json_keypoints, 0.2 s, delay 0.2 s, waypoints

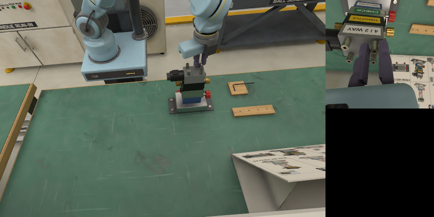R 406 422 217, 0 1 -100, -32 95 1, 16. Base. Camera 873 287 654, -56 -1 -83, 6 100 -5
{"arm": {"points": [405.9, 421.1, 337.4, 411.3, 405.6, 217.2, 400.0, 439.3, 217.6]}, "base": [0.0, 0.0, 0.000]}

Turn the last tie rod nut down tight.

{"arm": {"points": [399.9, 416.8, 338.0, 417.3, 412.5, 218.0, 383.5, 423.4, 217.9]}, "base": [0.0, 0.1, 0.001]}
